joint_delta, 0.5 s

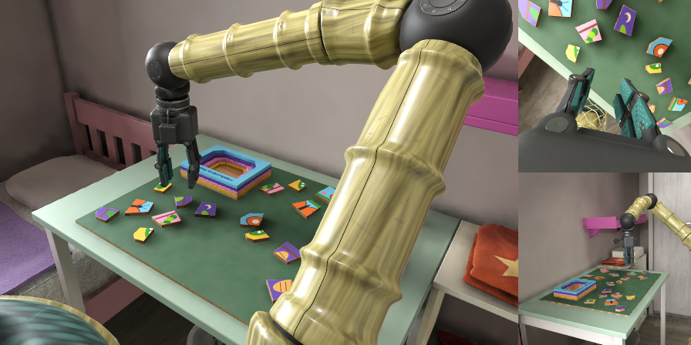R joints 143 31 51 110 -49 -74 64, 641 -92 192, -1 -1 -100, -14 -99 1, 45. Torso joints 415. Camera -114 -228 619, 87 -4 -49, -3 -100 2

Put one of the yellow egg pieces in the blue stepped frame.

R421386487460491603621500
